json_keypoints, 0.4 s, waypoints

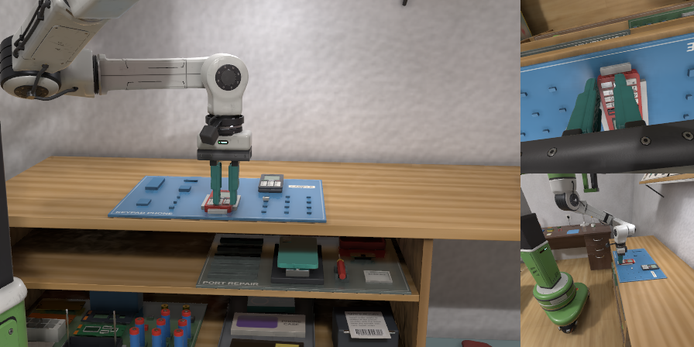R 642 1 35, 0 0 -100, -27 96 0, 20. Base. Camera -453 -466 366, 91 33 -23, 34 -94 1
{"arm": {"points": [641.5, 1.2, 154.8, 647.1, -18.0, 34.8, 636.2, 20.4, 34.8]}, "base": [0.0, 0.0, 0.000]}

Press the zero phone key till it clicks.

{"arm": {"points": [641.8, 1.1, 149.7, 647.5, -18.2, 29.7, 636.6, 20.2, 29.6]}}
